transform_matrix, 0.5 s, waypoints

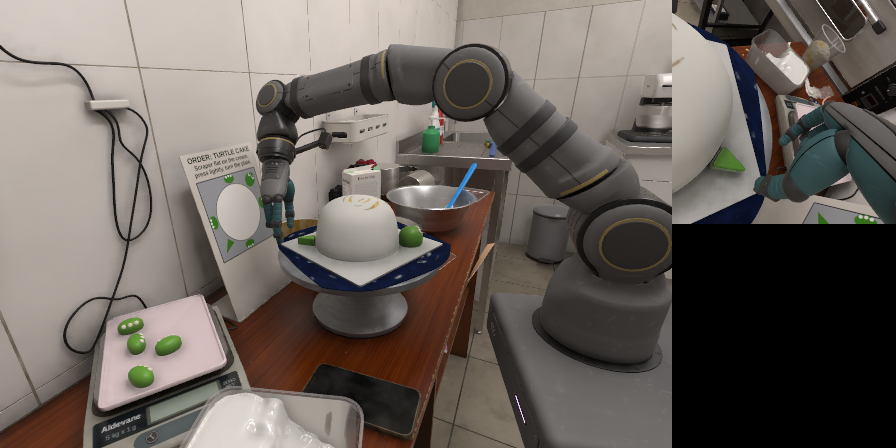R 524 -47 969, -5 -10 -99, 1 99 -10, 27, tips 13 12 105, 13 67 106, 5 37 59. Base. Camera 325 469 1182, 20 -91 -35, -98 -20 -3
matrix: -0.999 0.006 -0.052 0.524 0.011 0.995 -0.100 -0.047 0.051 -0.101 -0.994 0.969; gripper: 0.027; thumb: 0.013 0.012 0.105; index: 0.013 0.067 0.106; middle: 0.005 0.037 0.059
base: 0.000 0.000 0.000

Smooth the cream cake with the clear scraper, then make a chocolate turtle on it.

matrix: -0.854 0.496 0.157 0.644 0.448 0.855 -0.262 0.061 -0.264 -0.153 -0.952 0.940; gripper: 0.030; thumb: 0.013 0.010 0.104; index: 0.013 0.068 0.106; middle: 0.005 0.036 0.062
